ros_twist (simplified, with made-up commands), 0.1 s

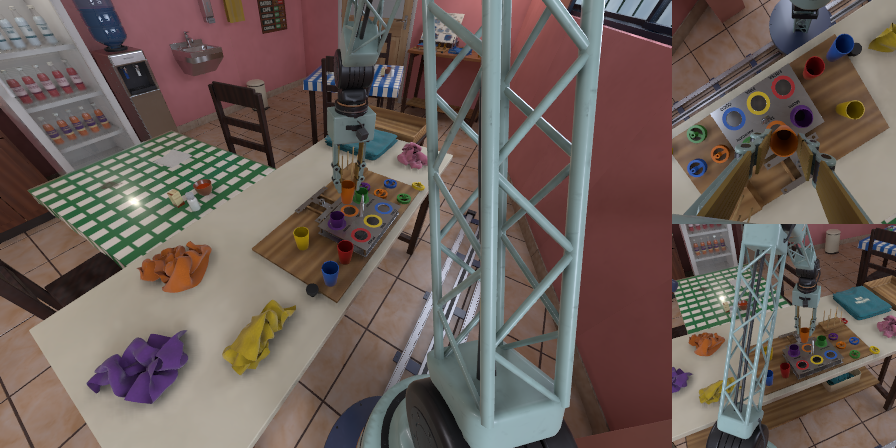R 702 -126 190, -1 1 -100, 12 99 1, 48. Base. Head -22 44. Camera 55 179 700, 66 -27 -70, -38 -93 0

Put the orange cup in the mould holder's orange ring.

twist: {linear: {x: 0.026, y: -0.034, z: -0.155}, angular: {x: 0.00, y: 0.00, z: 0.00}}
gripper: {position: 0.038}
cmd_vel: {linear: {x: 0.000, y: 0.000}, angular: {z: 0.00}}
head: {pan: 0.00, tilt: 0.00}
